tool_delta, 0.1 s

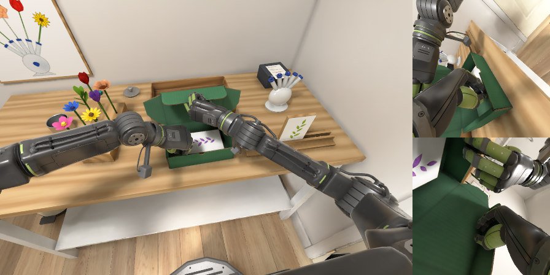R -28 388 496, -20 -4 98, -98 0 -20, 12, tips 15 34 124, 24 60 126, 6 61 126, -10 40 67, -22 39 59. L -85 522 378, -7 94 34, -98 -1 -18, 0, tips 16 -44 123, 25 -52 125, 6 -50 125, -10 -41 60, -21 -40 55. Base. Camera 1385, 0 77 64, 100 0 0

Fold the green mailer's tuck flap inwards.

R499500500501514500501t500500500i500500500m500501500r500500501l500500501 L500500500t499498500i499502500m500500500r500500499l500500500 B500500500
